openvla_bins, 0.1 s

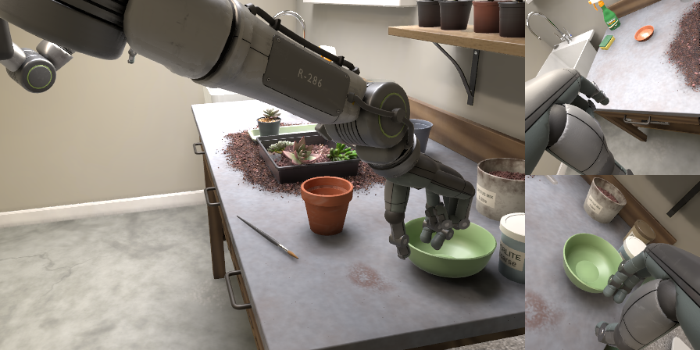R 226 96 687, 8 92 38, 87 -26 43, 36, tips 18 29 148, 28 83 149, 7 83 149, -12 48 79, -25 46 71. L -366 -383 1531, 3 93 36, -66 29 -70, 83, tips 18 13 147, 18 -124 147, 7 -52 89, -11 -47 79, -25 -47 71. Camera 451, -4 -93 -36

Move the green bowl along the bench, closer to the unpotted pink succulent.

131 127 131 128 121 125 82 128 128 128 128 128 128 128 128 128 128 128 128 128 128 128 128 128 128 128 128 128 186 128 128 128 128 128 128 128 128 128 128 128 128 128 128 128
